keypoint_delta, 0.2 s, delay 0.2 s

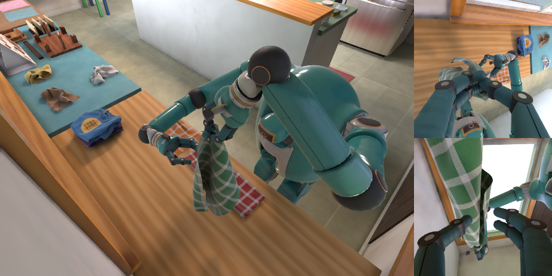R -52 664 513, 78 -18 -60, 61 1 79, 33, tips 0 -26 145, 12 25 146, -12 25 146. L 3 439 419, -43 88 21, -47 -42 78, 0, tips 0 3 142, 12 -5 145, -12 -6 145. Base. Camera 1761, 0 74 67, 100 0 0

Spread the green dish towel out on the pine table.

R533494483511498513495498496t500503500i500497500m500496500 L500500500t500480488i500518490m500519490 B500500500
